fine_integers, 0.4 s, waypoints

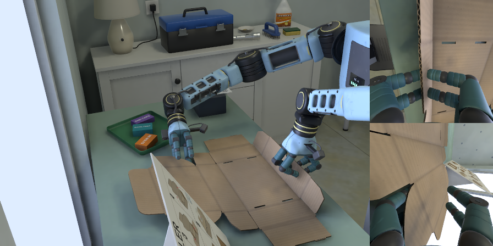R 621 -106 46, 12 91 -39, 5 39 92, 60, tips 19 -38 131, 19 38 131, -19 37 131, -19 -38 131. L 363 41 28, 21 -1 -98, 98 0 21, 0, tips 19 0 106, 19 -15 106, -19 -15 107, -19 0 106. Base. Camera 841 806 661, -22 -86 -46, -96 27 -6
62146,-10619,4633,1630,25597,16881,5990,1856,-3832,13099,1857,3778,13105,-1857,3746,13103,-1857,-3817,13083,36280,4054,2775,21108,21061,2169,0,1857,-19,10595,1857,-1544,10619,-1857,-1515,10700,-1857,-10,10551,0,0,0

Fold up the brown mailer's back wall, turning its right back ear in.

62165,-10625,4642,1646,25603,16879,5980,1856,-3792,13132,1857,3810,13107,-1857,3778,13105,-1857,-3772,13090,36310,4051,2673,21139,21074,2121,3055,1858,2414,10685,1857,-3284,11539,-1857,-3156,11420,-1857,2496,10752,-6,-1,0
